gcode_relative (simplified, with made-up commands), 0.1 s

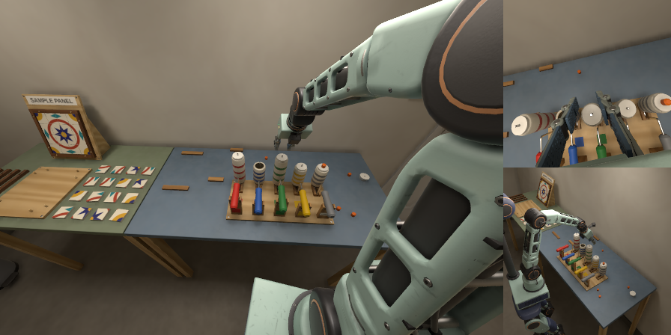R 555 138 254, 49 14 -86, 23 -97 -3, 40. Base. Camera -1 152 675, 68 14 -72, 21 -98 0

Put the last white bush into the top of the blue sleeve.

G91 G1 X9.3 Y-22.2 Z0.8 A0.0 B0.7 C-2.4 S47.5
